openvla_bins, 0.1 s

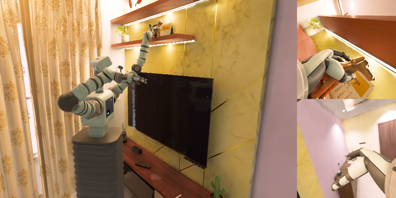R -38 -95 1043, 84 37 39, 45 -9 -89, 81, tips 13 -10 103, 18 89 104, 3 90 105. L 94 -665 1677, 86 -44 26, 45 42 -79, 30, tips 13 -16 105, 26 -57 105, 5 -61 105. Camera 1672, 1 -98 -20

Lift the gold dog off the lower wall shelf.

128 128 128 128 128 128 255 128 128 128 128 128 128 128 128 128 127 127 127 128 128 128 44 129 127 127 128 129 128 128 128 128
